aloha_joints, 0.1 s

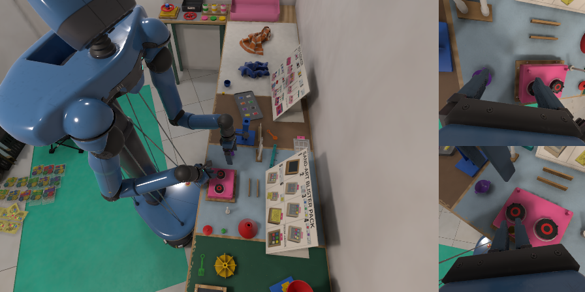R joints -25 -24 128 17 -67 154, 364 -11 82, 42 49 -77, 76 -65 0, 17. L joints -13 -3 123 8 -105 -163, 437 110 105, 21 -20 -96, 0 -98 20, 94. Torso joints 694. Base. Camera 571 -525 1191, -17 52 -84, 96 26 -3
[-0.226, -0.047, 2.140, 0.144, -1.838, -2.841, 1.00, -0.441, -0.411, 2.227, 0.293, -1.171, 2.696, 0.18, 0.694, 0.000, 0.000, 0.000]

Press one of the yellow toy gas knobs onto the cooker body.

[-0.225, -0.047, 2.140, 0.144, -1.838, -2.841, 1.00, -0.441, -0.411, 2.226, 0.294, -1.171, 2.695, 0.00, 0.694, 0.000, 0.000, 0.000]
